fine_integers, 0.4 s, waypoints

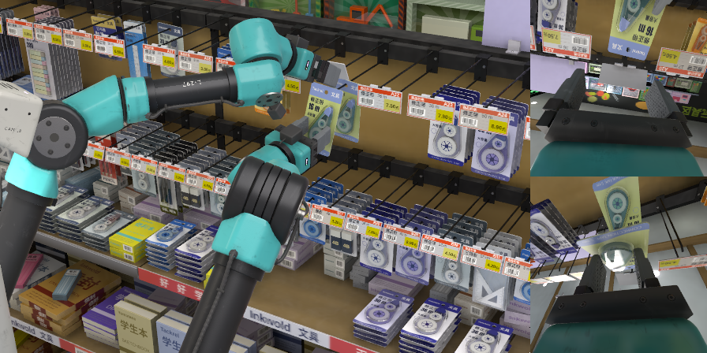R 776 -11 465, 98 -9 18, 6 98 17, 46. L 754 -22 604, 86 -7 -50, 8 100 0, 94. Camera -614 -926 1187, 72 54 -44, 59 -81 -3
77640,-1068,46548,1894,13810,677,4612,75358,-2158,60404,885,20969,-527,9400

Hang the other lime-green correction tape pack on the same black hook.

79042,-971,46336,1857,13734,657,4013,75356,-2147,60406,885,20969,-525,9400
